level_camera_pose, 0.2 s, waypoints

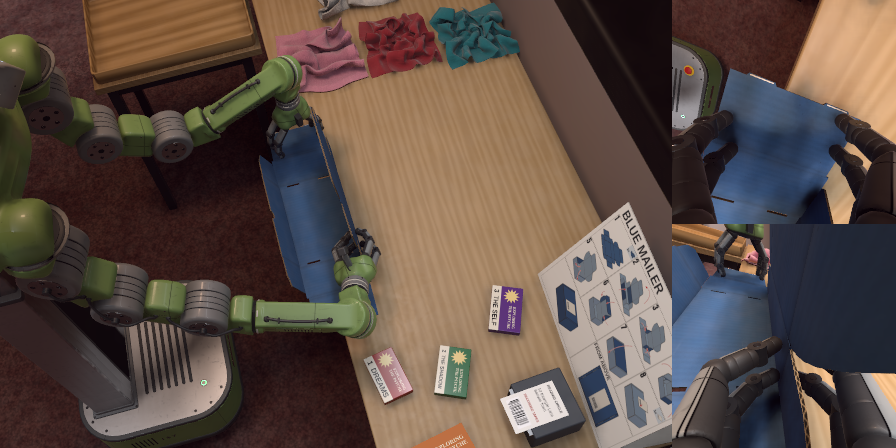R -95 1583 870, 1 35 94, 95 -29 10, 4, tips 19 -9 144, 18 12 146, -18 9 142, -18 -12 145. L -250 1621 1201, 0 100 0, 82 0 57, 101, tips 18 58 147, 18 -59 147, -18 -57 147, -18 57 147. Base. Camera 2398, -8 86 50, 100 9 0
R476896467501535594595471510004t500500500i500500500m500500500r500500500 L438905550500600500582500557101t500500500i500500500m500500500r500500500 B500500500

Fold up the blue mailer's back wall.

R480895468506536593600497495033t500483502i500518500m500520504r500485501 L437906550500600500582500557098t500501501i500503501m500501500r500498501
